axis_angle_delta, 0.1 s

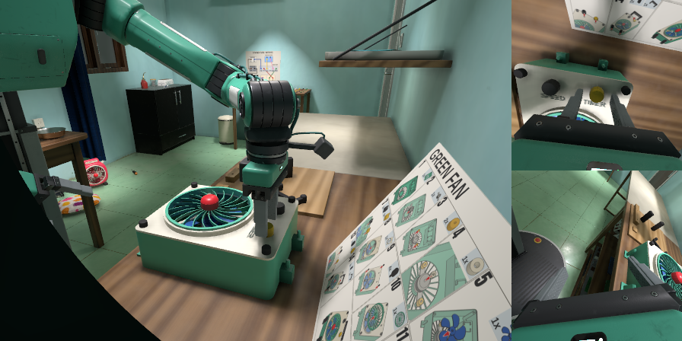R 268 -3 863, -13 81 -57, 60 52 61, 110. L 652 173 876, 0 0 -100, 27 -96 0, 50. Base. Camera 894 -204 1153, -53 76 -37, 82 57 -1

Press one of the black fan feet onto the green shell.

right position: 0.0 0.0 0.0
left position: -1.6 2.2 2.4; rotation: 0.00 0.03 1.00 2.0
base: 0.0 0.0 0.0
